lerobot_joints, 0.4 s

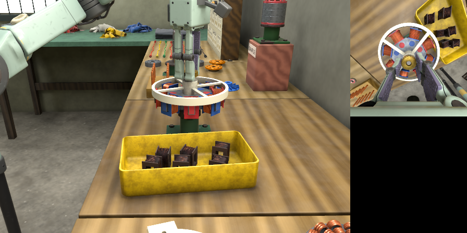R joints -71 108 69 102 67 105 -14, 658 123 166, 0 0 -100, -41 -91 0, 34. Torso joints 561. Base. Camera 708 -535 328, -12 92 -38, 99 12 -1
{"j1.pos": -71.1, "j2.pos": 108.4, "j3.pos": 69.2, "j4.pos": 102.5, "j5.pos": 66.8, "j6.pos": 105.2, "j7.pos": -13.9, "grip.pos": 28, "t1.pos": 560.8, "forward.pos": 0.0, "left.pos": 0.0, "turn_left.pos": 0.0}

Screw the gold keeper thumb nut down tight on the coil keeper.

{"j1.pos": -70.7, "j2.pos": 107.8, "j3.pos": 68.8, "j4.pos": 102.4, "j5.pos": 67.3, "j6.pos": 105.7, "j7.pos": 38.7, "grip.pos": 21, "t1.pos": 561.0, "forward.pos": 0.0, "left.pos": 0.0, "turn_left.pos": 0.0}
